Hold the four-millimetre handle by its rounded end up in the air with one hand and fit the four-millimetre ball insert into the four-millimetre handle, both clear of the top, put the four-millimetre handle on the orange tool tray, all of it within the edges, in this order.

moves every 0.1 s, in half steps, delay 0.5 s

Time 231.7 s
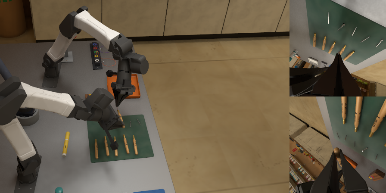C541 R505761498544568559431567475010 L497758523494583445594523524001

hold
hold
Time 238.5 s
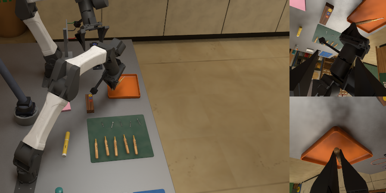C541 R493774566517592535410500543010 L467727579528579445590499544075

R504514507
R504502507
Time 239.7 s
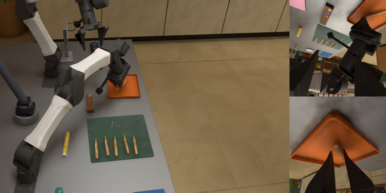C541 R497781571517592536410500543022 L467727579528579445590499544075

R471434448515500492540
R463434438513500491540
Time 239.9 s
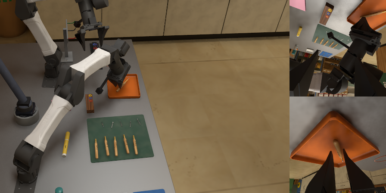C541 R497780571517591537410500543022 L467727579528579445590499544075

R458442436512500493540
R458454436510500494527
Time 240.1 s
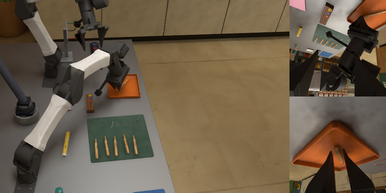C541 R495777568519590539410500543022 L467727579528579445590499544075

R460466441507500496500
R465476449505500497500
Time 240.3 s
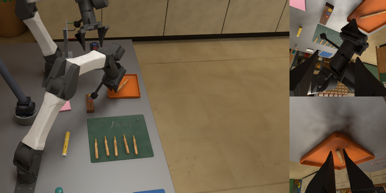C541 R493770564522587544410501543037 L467727579528579445590499544075

R468482458
R481490472
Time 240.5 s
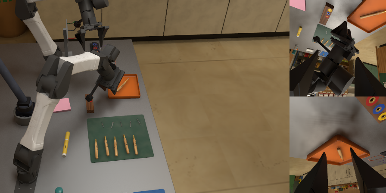C541 R490766559524585547410501543066 L467727579528579445590499544075

R489496487500502500500
hold
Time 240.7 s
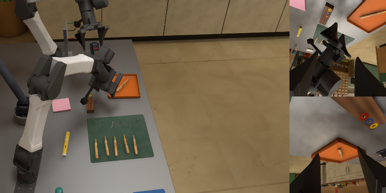C541 R486763554525583550410501543075 L467727579528579445590499544075

hold
hold
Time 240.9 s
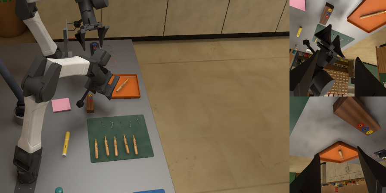C541 R483761550526582551410502543075 L467727579528579445590499544075

hold
hold
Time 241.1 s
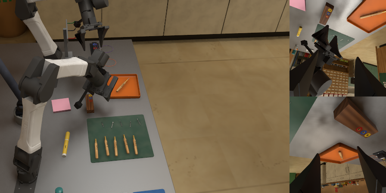C541 R483760549527581552410502543075 L467727579528579445590499544075

hold
R501494498
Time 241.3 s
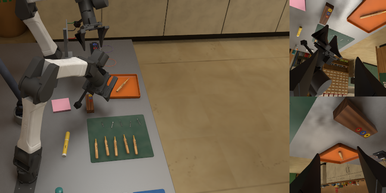C541 R483761549527581552410502543075 L467727579528579445590499544075

hold
hold
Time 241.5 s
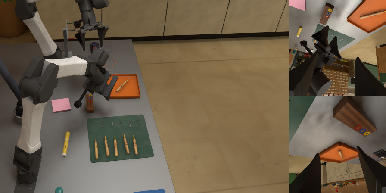C541 R482761549526582551410501543075 L467727579528579445590499544075

hold
hold
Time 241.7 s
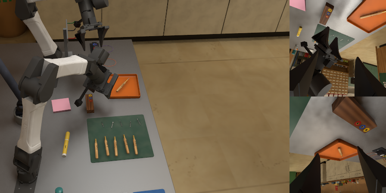C541 R482761548526582551410501543075 L467727579528579445590499544075

hold
R500494500500500500500
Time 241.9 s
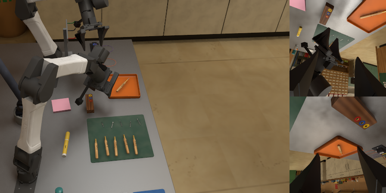C541 R482761548526582551410501543075 L467727579528579445590499544075

hold
hold
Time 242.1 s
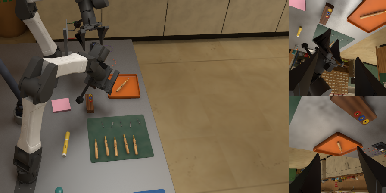C541 R482761548526582551410501543075 L467727579528579445590499544075

hold
hold
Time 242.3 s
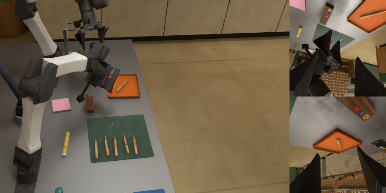C541 R482761549526582551410501543075 L467727579528579445590499544075

hold
hold
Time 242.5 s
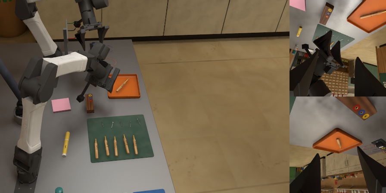C541 R482760549526582551410501543075 L467727579528579445590499544075

done
